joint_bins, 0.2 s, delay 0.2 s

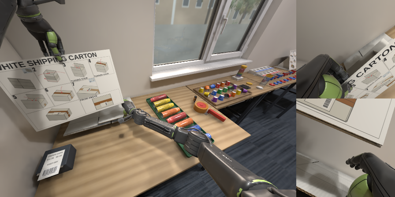R joints 54 5 -70 68 -7 -25 76, 635 141 116, 44 49 -75, 75 26 61, 96, tips 17 -17 121, 21 106 124, 4 106 125, -13 107 122, -28 101 104. L joints 116 28 -68 38 67 -110 23, 576 331 492, -27 -9 -96, -91 -29 28, 0, tips 15 -38 123, 21 -50 125, 4 -50 125, -13 -48 122, -27 -48 109. Torso joints 416. Base. Head -5 38. Camera 109 -6 618, 79 -7 -61, -8 -100 0

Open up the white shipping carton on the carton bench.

129 127 128 123 128 132 128 255 127 130 128 128 128 128 128 128 128 128 128 128 128 128 128 128 127 128 126 128 129 127 0 128 128 128 128 128 128 128 128 128 128 128 128 128 128 128 128 128 128 128 128 128
